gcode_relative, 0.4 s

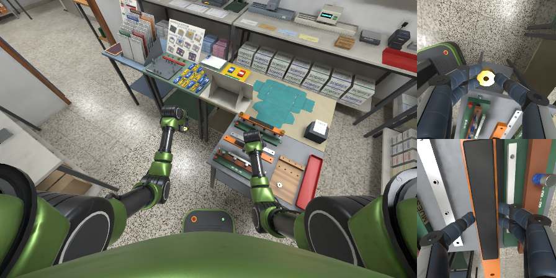R 531 -246 107, -2 0 -100, -86 51 2, 30, tips 0 -24 145, 12 23 147, -12 23 146. L 628 154 182, 0 0 -100, 93 -36 0, 18, tips 0 20 145, 12 -15 146, -12 -17 146. Base. Camera 103 0 961, 50 0 -87, 1 -100 0

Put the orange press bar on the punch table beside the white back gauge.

T1 G91 G1 X4.2 Y-3.5 Z-65.8 A0.0 B0.0 C0.0 S14.7
T2 G91 G1 X-0.3 Y-0.2 Z0.2 A0.0 B0.0 C0.0 S2.9
